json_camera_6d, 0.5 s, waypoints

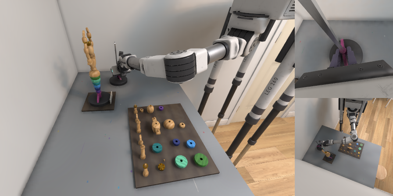R -193 -153 928, -38 18 91, 86 -28 42, 21. Base. Camera 495, 3 -80 -60
{"arm": {"position": [-0.193, -0.153, 0.928], "rotation": [-0.329, -0.943, 0.044, 0.864, -0.282, 0.418], "gripper": 0.021}, "base": [0.000, 0.000, 0.000]}

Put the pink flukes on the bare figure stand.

{"arm": {"position": [-0.193, -0.146, 0.931], "rotation": [-0.329, -0.943, 0.045, 0.864, -0.281, 0.419], "gripper": 0.037}, "base": [0.000, 0.000, 0.000]}
